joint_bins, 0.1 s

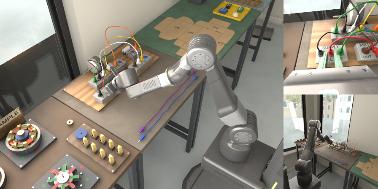R joints -23 38 87 -54 20 69, 712 173 890, 71 0 -71, 1 -100 0, 19. Torso joints 305. Base. Camera -49 845 1839, 44 -55 -71, -80 -60 -3

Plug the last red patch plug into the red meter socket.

125 120 128 143 136 113 44 128 128 128 128
